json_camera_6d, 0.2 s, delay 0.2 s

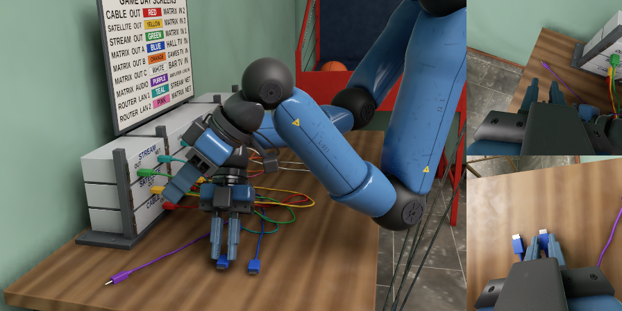R -17 176 844, -7 98 -21, -97 -2 23, 19. L -92 54 745, -63 71 32, 14 -30 94, 24. Base. Camera 446, -6 -95 -30
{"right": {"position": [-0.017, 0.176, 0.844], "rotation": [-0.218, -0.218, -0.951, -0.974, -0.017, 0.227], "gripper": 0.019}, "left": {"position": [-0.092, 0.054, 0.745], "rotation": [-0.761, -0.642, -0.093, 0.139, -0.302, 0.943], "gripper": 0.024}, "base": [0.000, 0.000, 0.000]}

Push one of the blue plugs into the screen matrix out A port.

{"right": {"position": [-0.016, 0.107, 0.857], "rotation": [-0.397, -0.234, -0.887, -0.902, -0.082, 0.425], "gripper": 0.000}, "left": {"position": [-0.092, 0.054, 0.745], "rotation": [-0.761, -0.642, -0.093, 0.139, -0.302, 0.943], "gripper": 0.024}, "base": [0.000, 0.000, 0.000]}
